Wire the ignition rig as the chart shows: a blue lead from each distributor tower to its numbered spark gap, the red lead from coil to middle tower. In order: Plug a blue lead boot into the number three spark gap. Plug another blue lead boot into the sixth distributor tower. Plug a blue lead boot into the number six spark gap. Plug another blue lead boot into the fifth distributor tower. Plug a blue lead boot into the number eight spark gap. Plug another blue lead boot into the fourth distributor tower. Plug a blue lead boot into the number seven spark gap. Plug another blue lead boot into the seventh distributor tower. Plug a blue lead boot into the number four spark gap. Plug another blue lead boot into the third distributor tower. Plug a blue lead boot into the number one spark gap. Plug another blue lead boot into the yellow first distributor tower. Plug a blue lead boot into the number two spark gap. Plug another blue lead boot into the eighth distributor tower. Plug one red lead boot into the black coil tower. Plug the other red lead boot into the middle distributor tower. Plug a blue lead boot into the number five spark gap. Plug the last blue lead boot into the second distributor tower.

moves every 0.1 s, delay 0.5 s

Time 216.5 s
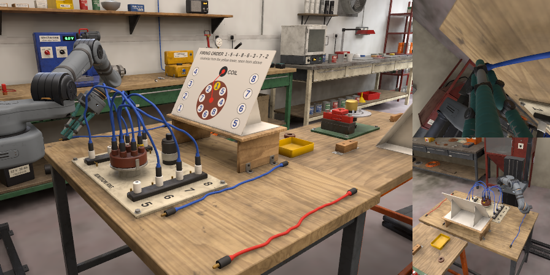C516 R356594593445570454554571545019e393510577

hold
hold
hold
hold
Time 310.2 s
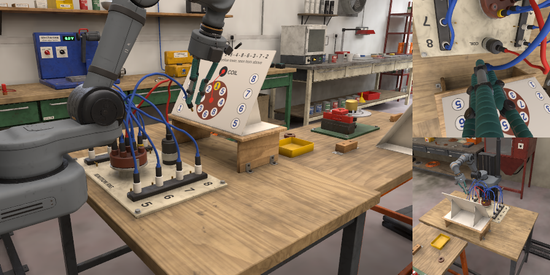C516 R489546511469593518406467507019e465470461

R465512504500500504500
R478509503
R488507502500500501500
R495504501
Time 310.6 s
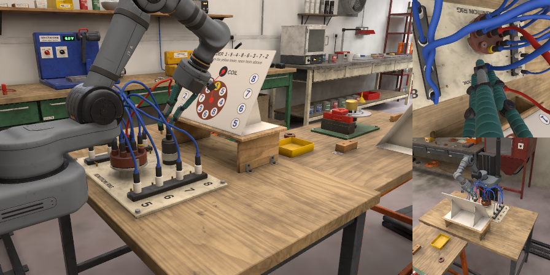C516 R467562509446584510417446512019e467473467

hold
hold
R499499500
hold
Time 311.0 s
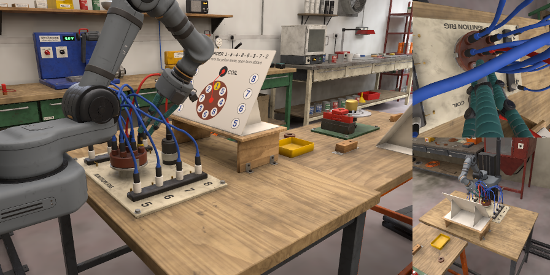C516 R454567510442581509420441513019e462472470

R500500500
R501502500
R501503501
R501505501
R501507500
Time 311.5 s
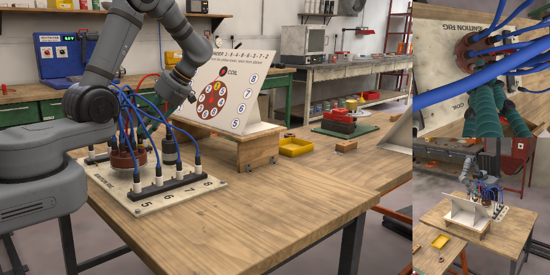C516 R453568510441581509420441512019e462472471

R500507500
R500506500
R500506500
R500506500
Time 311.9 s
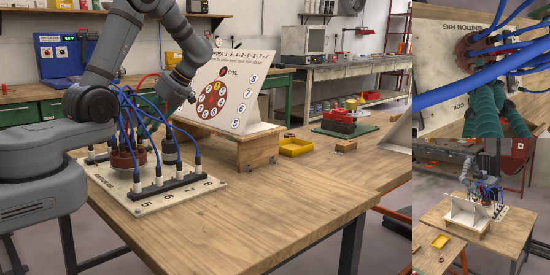C516 R453569511441580509421441512019e462473471

R500504500
R500502500
hold
hold
